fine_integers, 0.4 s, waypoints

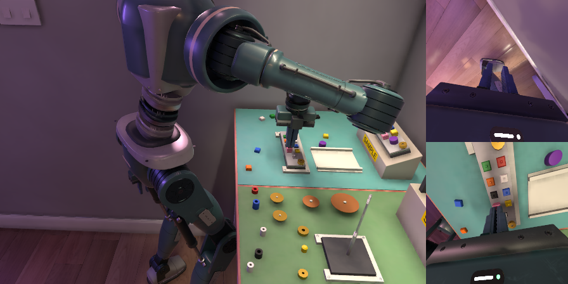R 317 -202 858, -1 0 -100, 81 -58 0, 3. L -7 320 404, -3 -1 -100, 100 1 -3, 21. Base. Camera -357 -784 1454, 45 69 -57, 84 -54 1
31697,-20183,85776,-27946,-14335,84,316,-711,31956,40360,-22071,-22236,429,2059,0,0,0

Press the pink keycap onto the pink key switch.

31743,-20138,85132,-27941,-14337,71,658,-710,31955,40358,-22071,-22237,430,2059,9,-11,-3
